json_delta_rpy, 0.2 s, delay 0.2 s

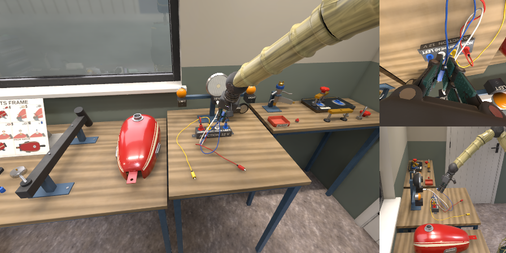R 859 -143 157, 43 9 -90, 28 93 23, 12. Camera 137 3 592, 82 2 -57, 2 -100 0

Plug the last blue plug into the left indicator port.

{"arm": {"position": {"x": 12.1, "y": 53.9, "z": 2.5}, "rotation": {"roll": 6.0, "pitch": 6.2, "yaw": 10.4}, "grip": 0.00}}
